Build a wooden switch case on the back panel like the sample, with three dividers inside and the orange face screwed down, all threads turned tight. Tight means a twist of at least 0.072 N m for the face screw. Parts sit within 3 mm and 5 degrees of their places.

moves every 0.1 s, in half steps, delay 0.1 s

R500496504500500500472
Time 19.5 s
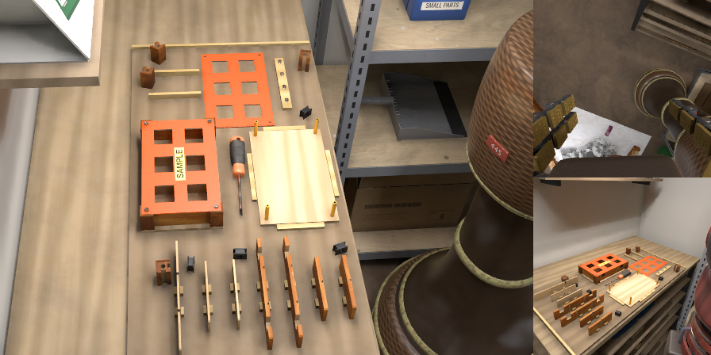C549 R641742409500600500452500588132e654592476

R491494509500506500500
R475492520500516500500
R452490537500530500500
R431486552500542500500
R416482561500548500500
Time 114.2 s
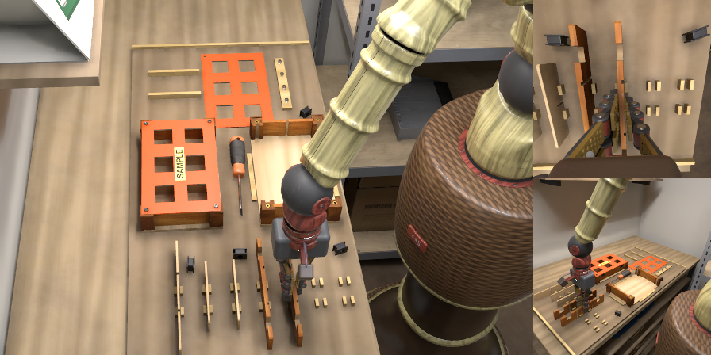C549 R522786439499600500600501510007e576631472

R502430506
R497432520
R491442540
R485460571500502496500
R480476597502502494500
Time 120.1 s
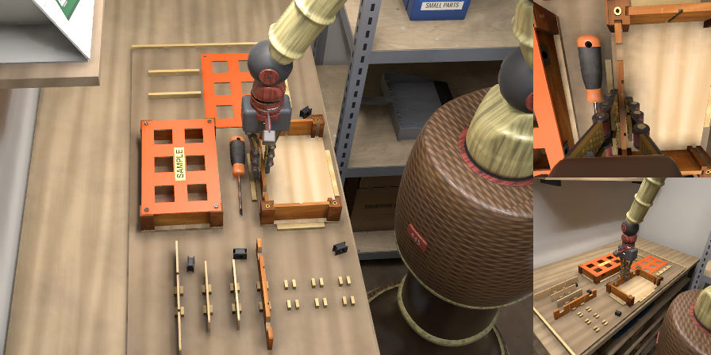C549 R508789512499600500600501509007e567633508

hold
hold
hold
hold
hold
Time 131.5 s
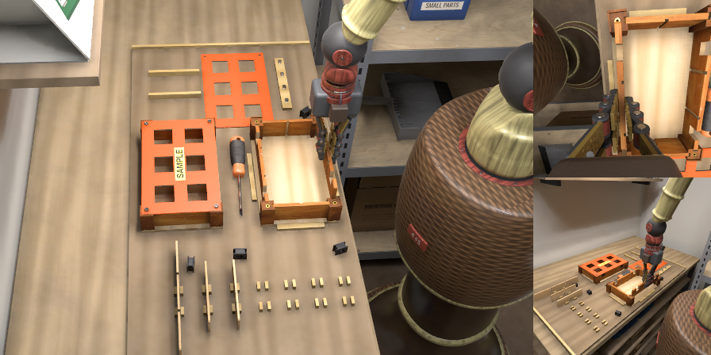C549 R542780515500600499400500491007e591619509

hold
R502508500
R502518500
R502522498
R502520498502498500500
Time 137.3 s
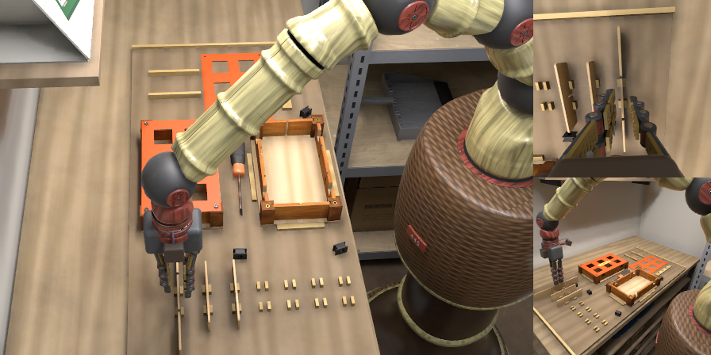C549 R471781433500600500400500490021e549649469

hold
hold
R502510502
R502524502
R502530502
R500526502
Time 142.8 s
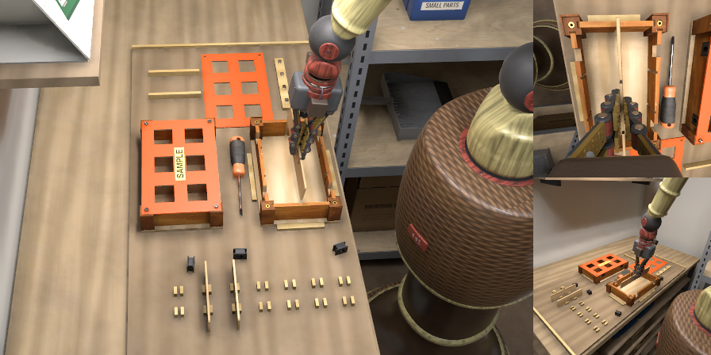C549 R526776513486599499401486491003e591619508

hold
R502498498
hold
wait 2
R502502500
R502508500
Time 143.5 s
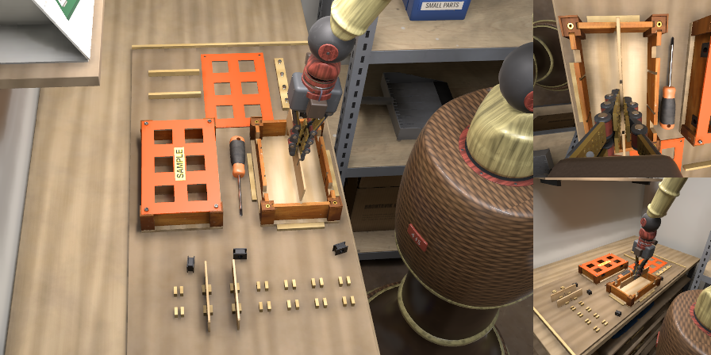C549 R526777513486599499401486491003e591619508

R502508500500500502500
R504504500
R508500501
R508500501500500498500
R502500500501500492500
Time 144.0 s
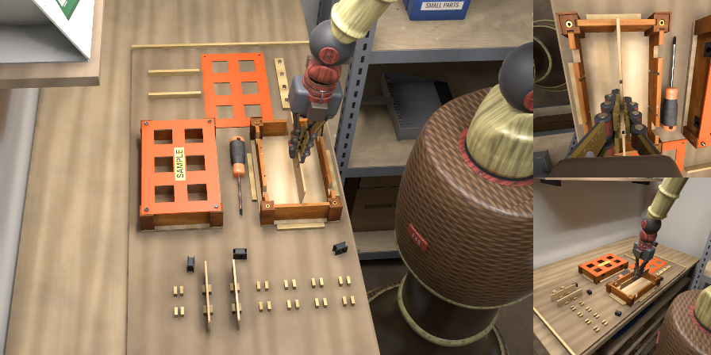C549 R527778513486599499401486491003e590620508

R496500500501500486500
R492504499501500482500
R494504500503500482500
R498502500
R502498500500500498500
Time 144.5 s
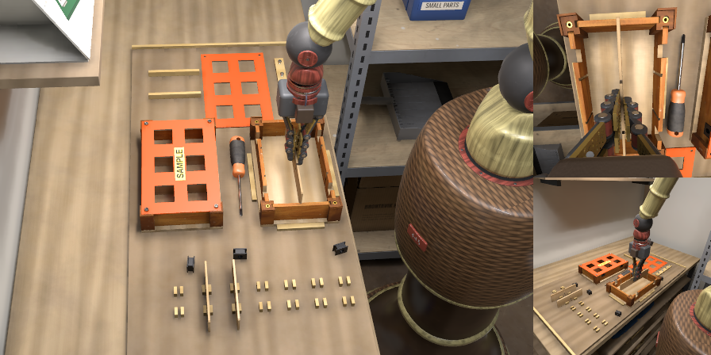C549 R525780513500600500400500491003e582623508

hold
hold
hold
hold
R502508500
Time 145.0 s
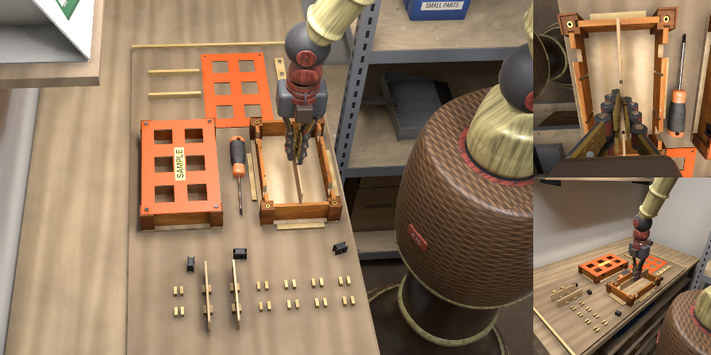C549 R525780513500600500400500491003e582623508

R502518500
R504522500
R502520500
R502520500
R502520498
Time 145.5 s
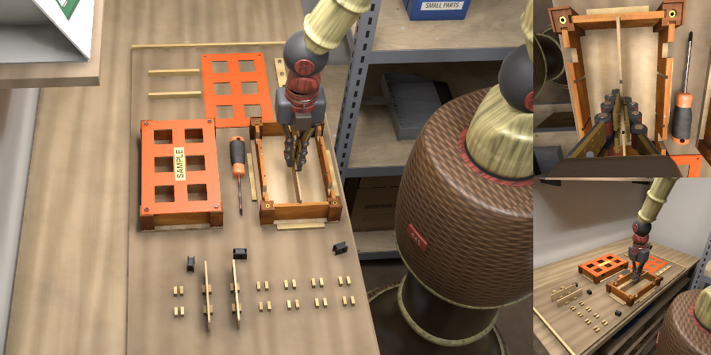C549 R525786513500600500400500491003e577626509

R502514498
R504508500
R504502500
hold
hold
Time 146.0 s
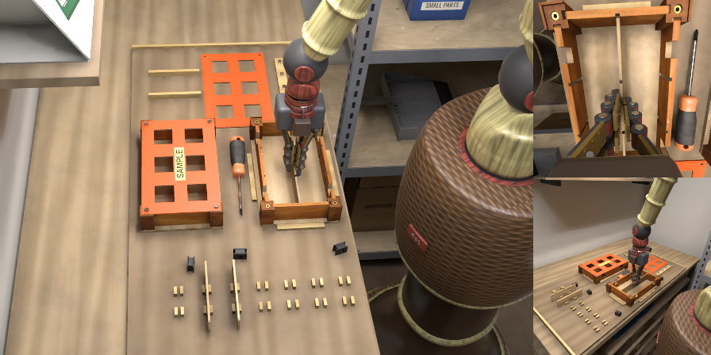C549 R525789513500600500400500491003e575627509

hold
R504500500500500500514
hold
hold
hold
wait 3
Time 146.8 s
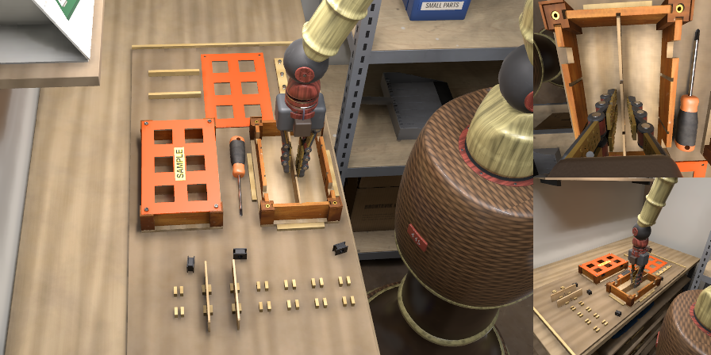C549 R525789513500600500400500491020e575628509

hold
R504492498
R504474498
R502452498
R502444500
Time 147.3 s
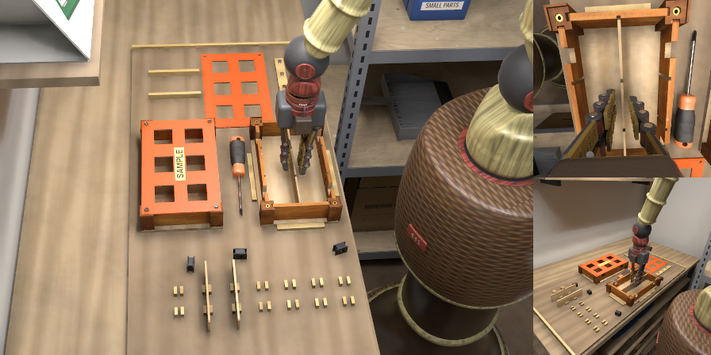C549 R525784513500600500400500491020e579625508

R504450500
R502470500
hold
R500496500
hold
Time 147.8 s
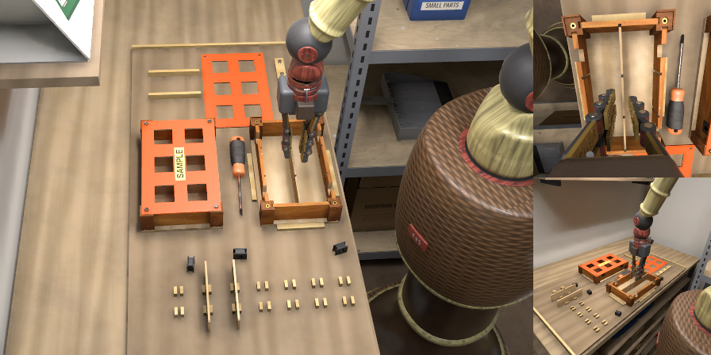C549 R525778513500600500400500491020e584621508

hold
hold
hold
R504496498
hold
hold
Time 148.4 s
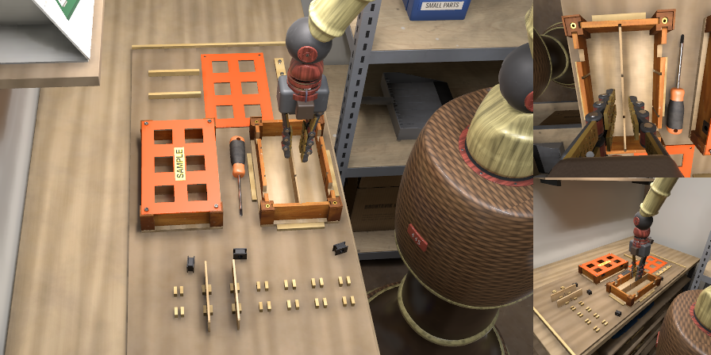C549 R525777513500600500400500491020e584621508

hold
R495490482
R487482459
R476472436
R469468420
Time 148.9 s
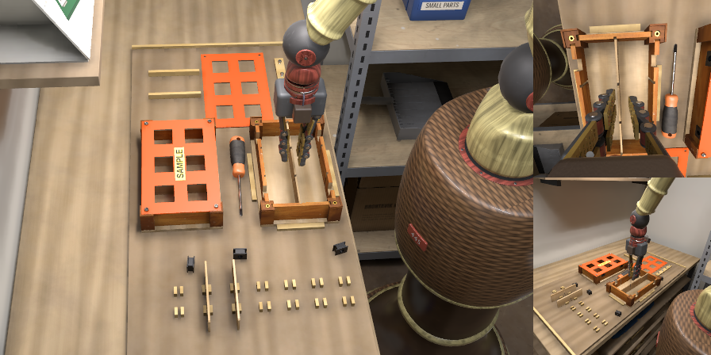C549 R522774505500600500400500491020e584621504

R464470410
R462474403
R462480401
R460488399
R460500399
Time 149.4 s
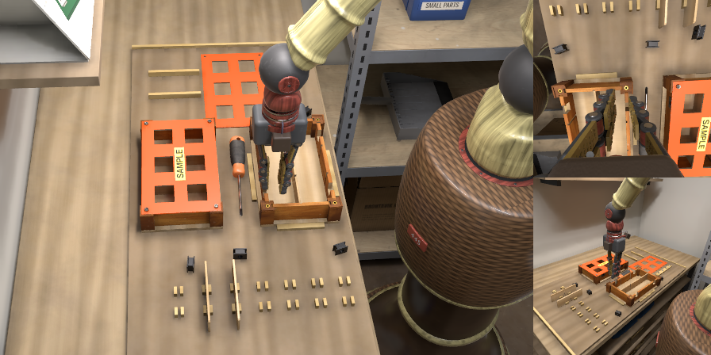C549 R511769479500600501400500491020e580622493

R460510401
R460520403
R462526403
R466530412
R469532424
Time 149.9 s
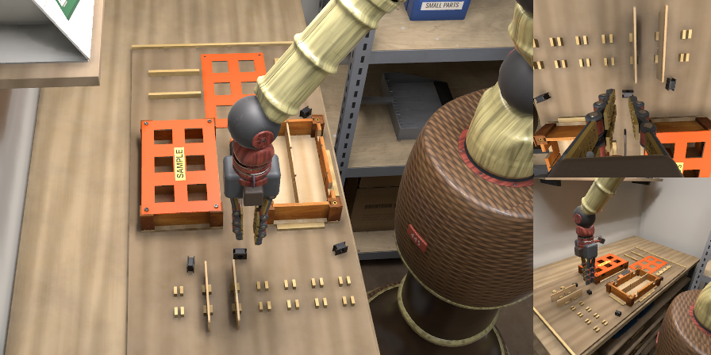C549 R500775452500600501400500491020e569631480

R479532447
R490528471
R499516492
R500504500
hold
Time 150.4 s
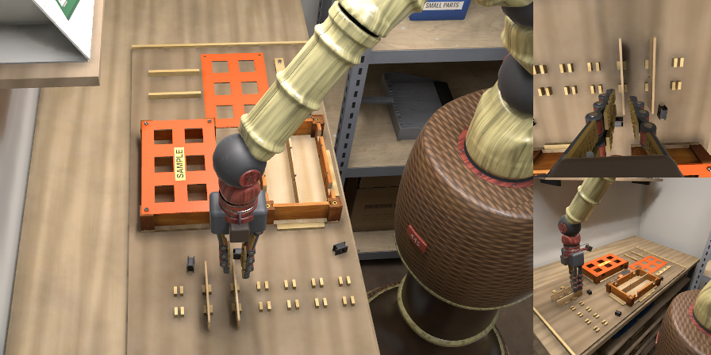C549 R496781444500600500400500491020e564636475

hold
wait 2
R500498504
hold
R500496504
hold
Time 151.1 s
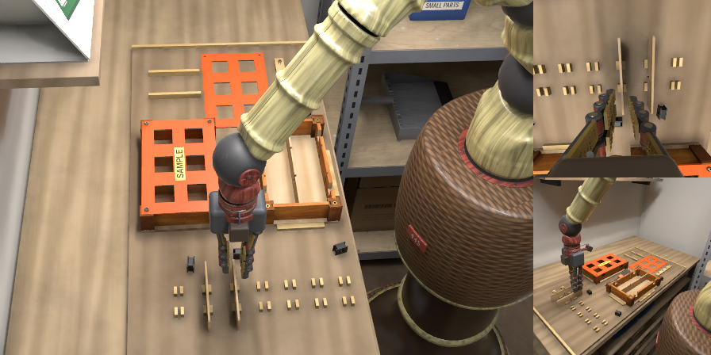C549 R496781444500600500400500491020e563636475

hold
hold
R502510502500498500500
R502524502
R502530502
R502526502
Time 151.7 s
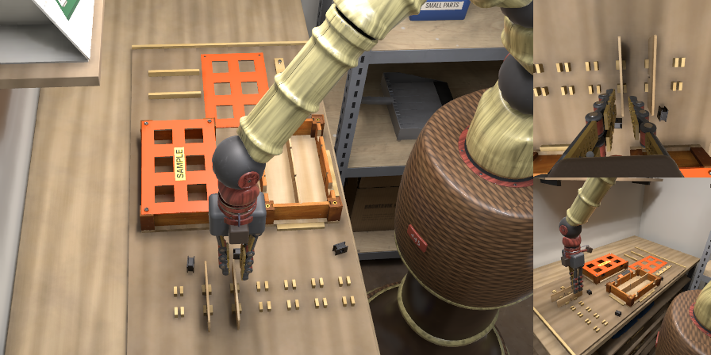C549 R496785444500600500400500490020e561639474

R502524502
R502522502
R502512502
hold
hold
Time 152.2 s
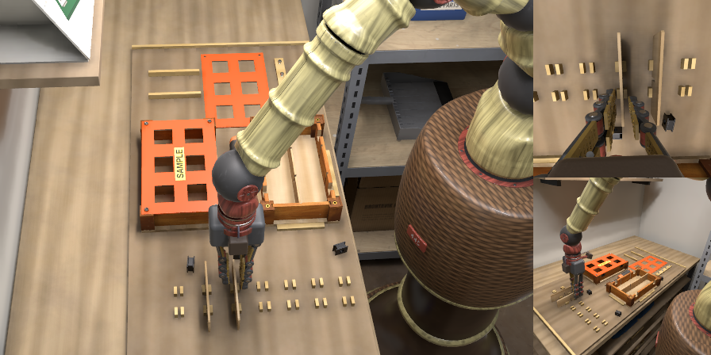C549 R496791444500600500400500490020e559641473

R502496502500500500480
hold
R502498500
hold
hold
hold
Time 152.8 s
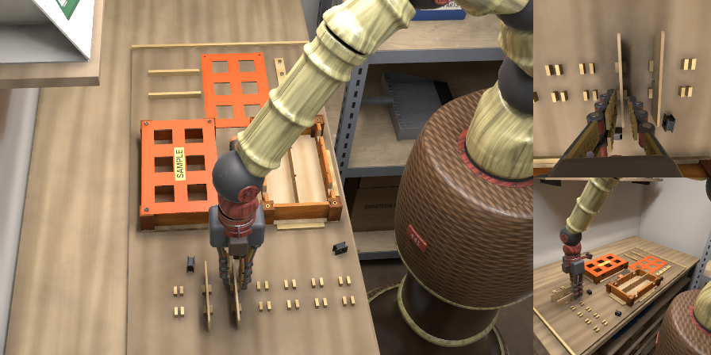C549 R496791444500600500400500490011e559641473

hold
hold
hold
hold
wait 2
R502472502
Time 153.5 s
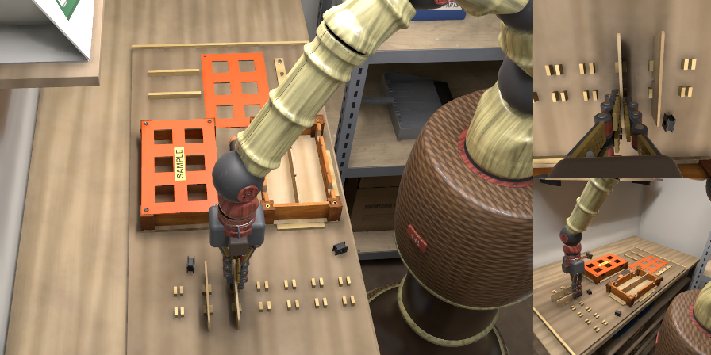C549 R496791444500600500400500490004e559641473

R502446502
R502426502
R506424506500504498500
R514432525500518500500
R529446548500534502500
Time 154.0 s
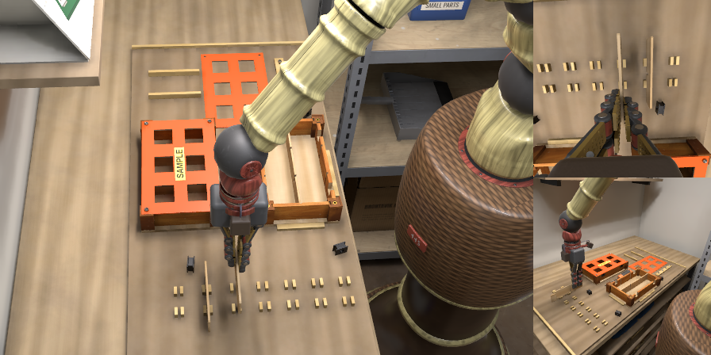C549 R497774446499600500400499496004e568632477

R547464575502554504500
R560476596502572506500
R565488604504578506500
R565492606506578504500
R565498604506580504500
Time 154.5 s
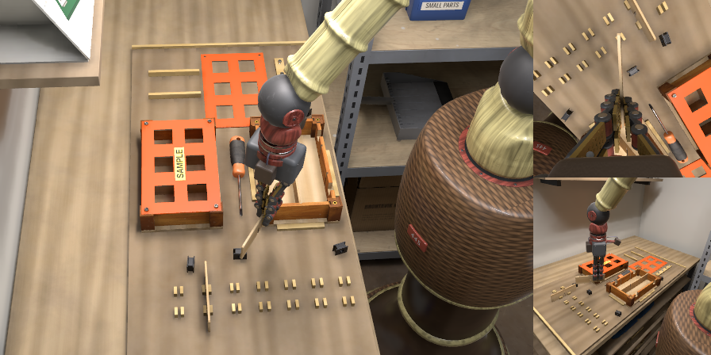C549 R513768471495600503418494556003e584621490

R565500604506580504500
R565504604508578503500
R564508600508576501500
R557514588508570501500
R546518571508558501500
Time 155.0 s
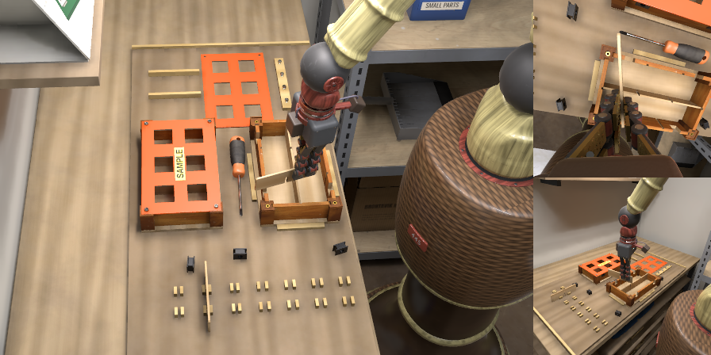C549 R530771497497599510475489596003e594618499

R529526544506534500500
R513530519504512500500
R504520506
R500504502500500500500
hold
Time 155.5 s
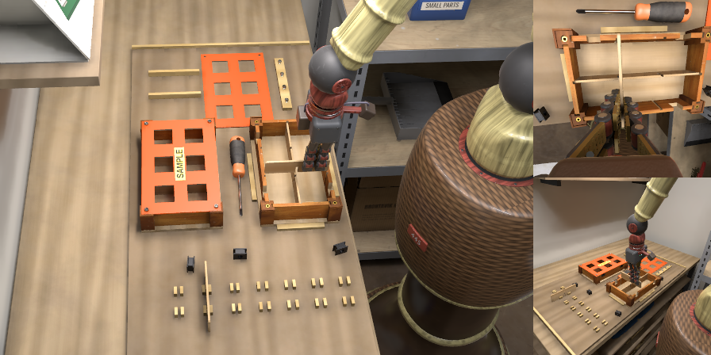C549 R534776503499599514491486599003e592620500

R504496500
hold
hold
hold
R502498498
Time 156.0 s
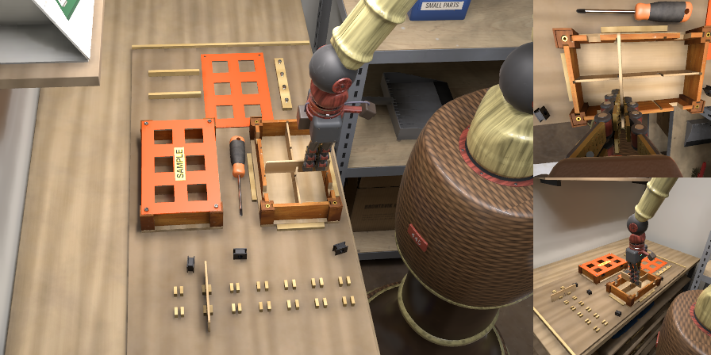C549 R534776503499599513491487599003e592620500

hold
hold
hold
R502502502
R502506502
R502506502
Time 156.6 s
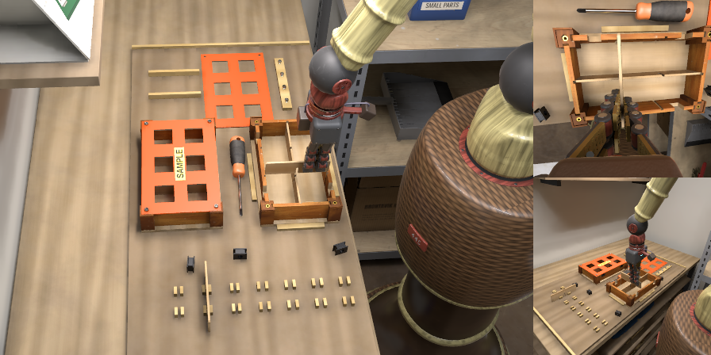C549 R534777503499599513491487599003e591620500

R502504500
R502502498
R502500496498500500500
R504500500492500499500
R504502506486500497500
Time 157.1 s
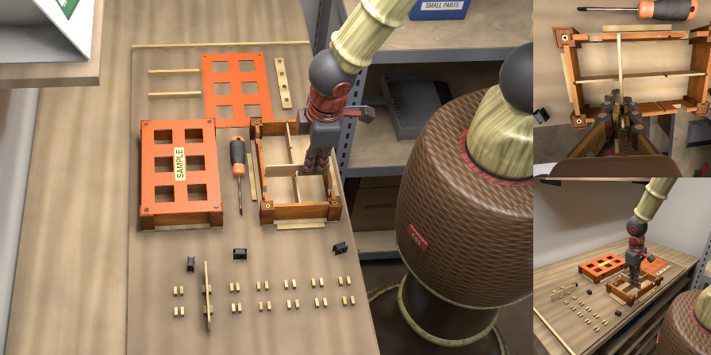C549 R534779503499600510491490599003e590621500

R501504508482500497500
R499506508482500499500
R502506506488500499500
hold
R500498500
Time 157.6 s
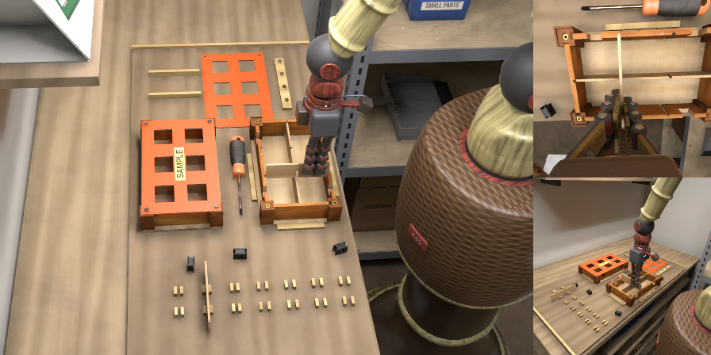C549 R534780504500600499490501600003e588621504

hold
hold
hold
hold
R504496502
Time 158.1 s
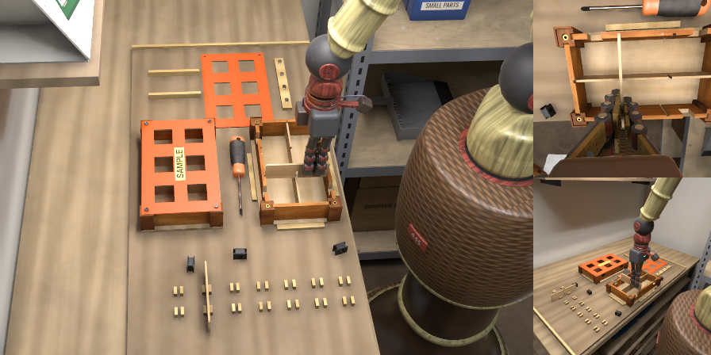C549 R534780504500600499490501600003e588621504

hold
hold
hold
R500504500502502500500
R498512498
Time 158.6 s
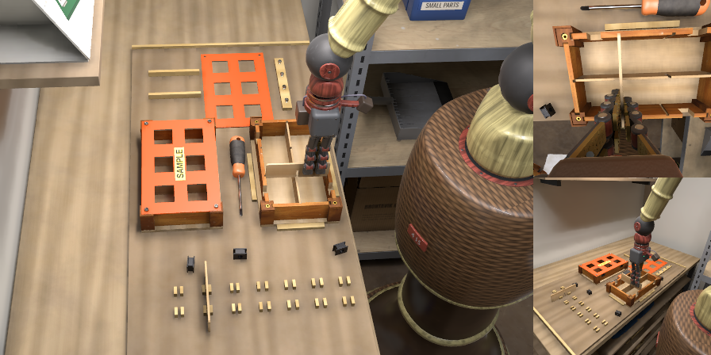C549 R534780505500600500491500600003e588621504

R498514498
R500512500
R504508500
R504504500
R504502498
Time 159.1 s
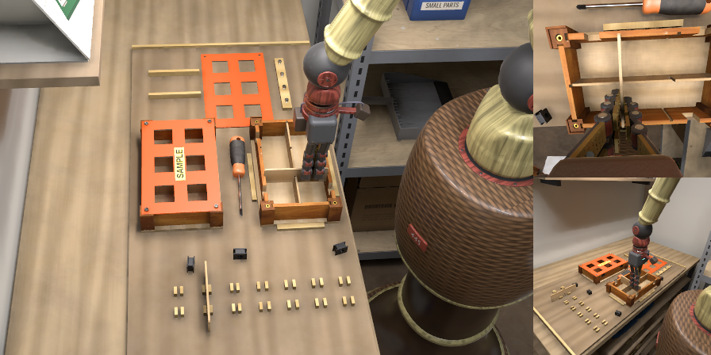C549 R534784504500600500491500600003e585623504

hold
R502498502
R502498504
R502500502
R502500498
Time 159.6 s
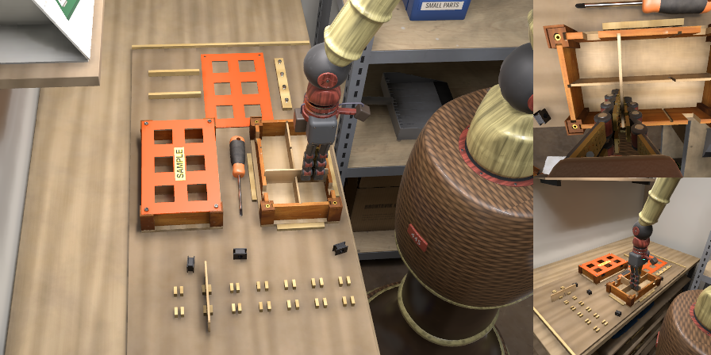C549 R534784504500600500491500600003e584623504

R502500498
hold
hold
hold
R504508500
R504518500
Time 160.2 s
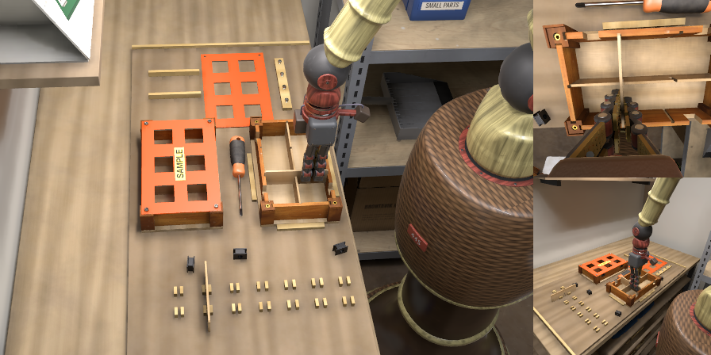C549 R534785504500600500491500600003e583624504

R504518500
R502512500
hold
hold
R502500500500500502514
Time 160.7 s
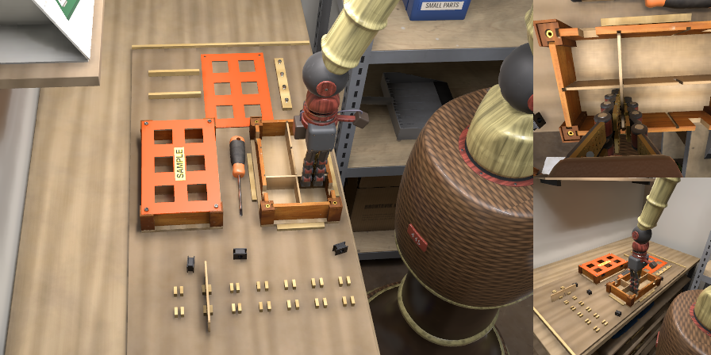C549 R534789504501600500491500600003e580626504

hold
hold
hold
hold
hold
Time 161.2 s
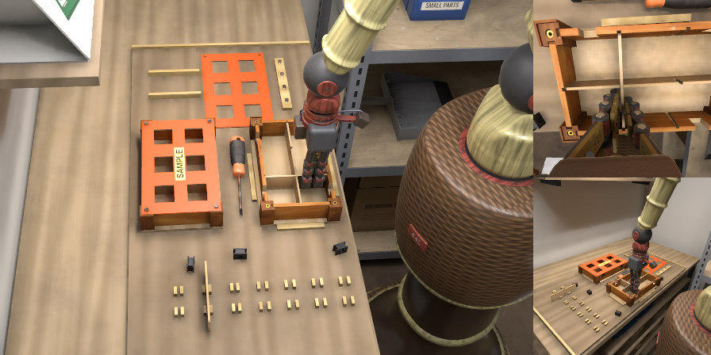C549 R534789504500600500491500600015e580626504

R502492502
R504472502
R504452500
R504444500
R502450500
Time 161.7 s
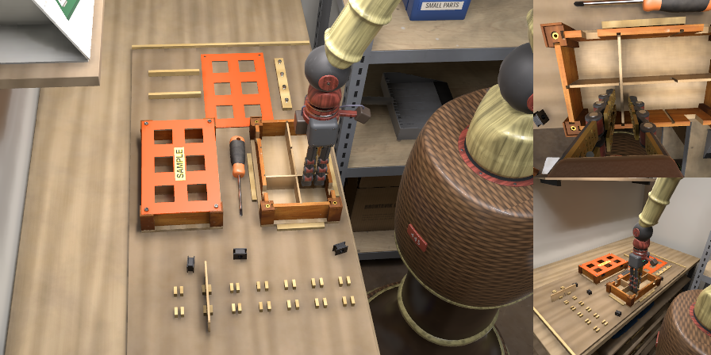C549 R534782504499600500491500600020e588621504

R500470500
hold
hold
R502498500
R500496498500498500500
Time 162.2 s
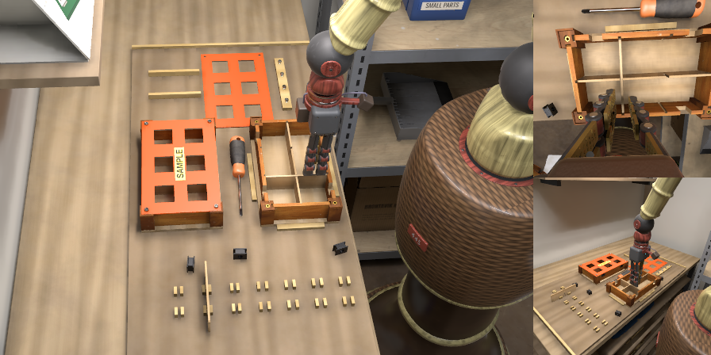C549 R534778504500600500491500600020e590620504

R489488483500488500500
R474482464500474500500
R456474443500458500500
R442468428500448500500
R435468420498440500500
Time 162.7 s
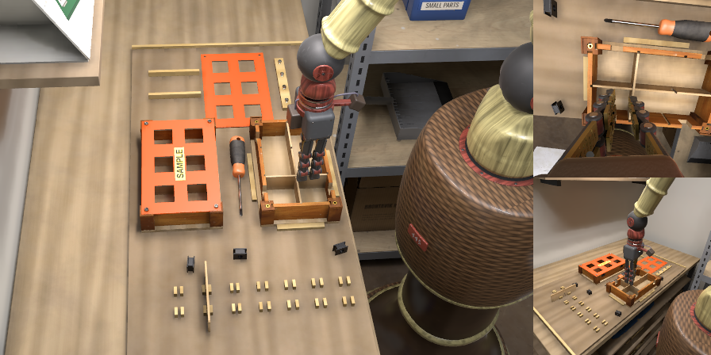C549 R526773495500600500468500595020e587620499

R433472416498436500500
R431480413498436500500
R429488413498436502500
R429500413498434502500
R429508413498434502500
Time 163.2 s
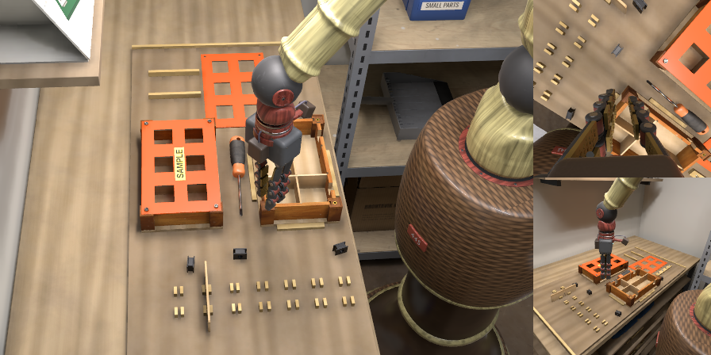C549 R507769471500600501420500560020e576625489

R431518413498436500500
R433526418498438500500
R437530422498442502500
R444532430498448502500
R461532453498462502500
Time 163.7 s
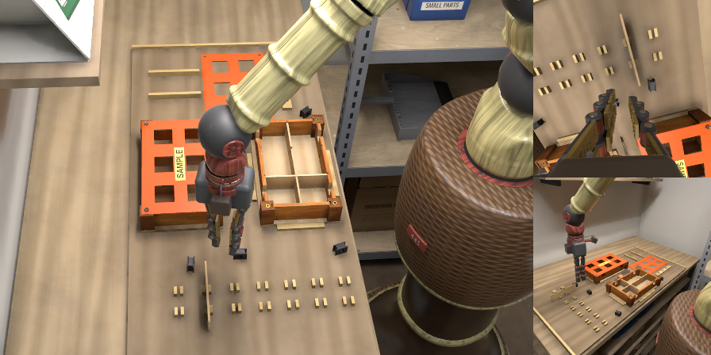C549 R488776448501600501400501505020e560638476

R478528475496478502500
R492516494
R500504502498498502500
hold
R500496502
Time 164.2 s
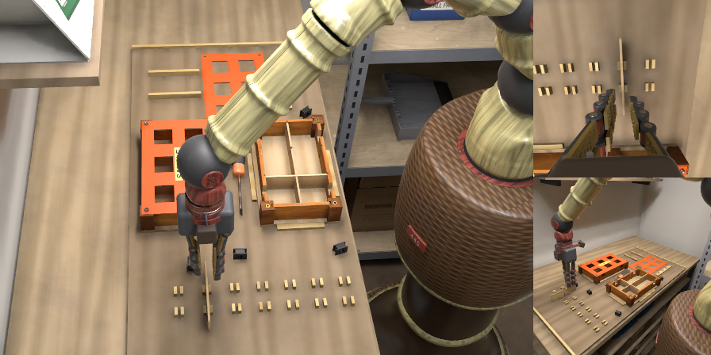C549 R484781443501600500400501490020e557642474

hold
hold
R500498502
hold
R500496502
